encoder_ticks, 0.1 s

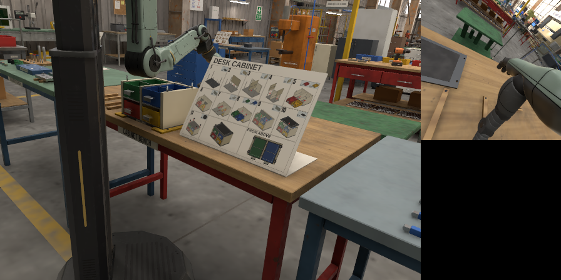R joints -48 -6 117 -21 -78 31, 420 294 959, 3 0 -100, 97 26 2, 115, tips 20 -44 126, 27 155 126, 5 156 127, -17 156 122. Torso joints 793. Base. Camera 68 -1109 1233, 21 92 -34, 98 -20 6
1501,1984,3374,1811,1155,2403,115,20,-44,126,27,155,126,5,156,127,-17,156,122,793,0,0,2048

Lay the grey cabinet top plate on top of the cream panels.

1453,2034,3314,1817,1165,2405,115,20,-44,126,27,155,126,5,156,127,-17,156,122,793,0,0,2048
